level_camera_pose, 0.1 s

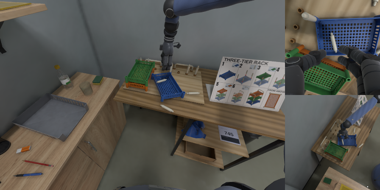R 155 458 725, -2 100 1, 12 2 -99, 29, tips 0 -27 176, 15 25 178, -15 25 178. Base. Camera 628, 0 72 69, 100 0 0
R539615431498600501512502401029t500500500i500500500m500500500 B500500500

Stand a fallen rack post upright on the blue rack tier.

R539622431499600501523501403031t500499500i500501500m500501500
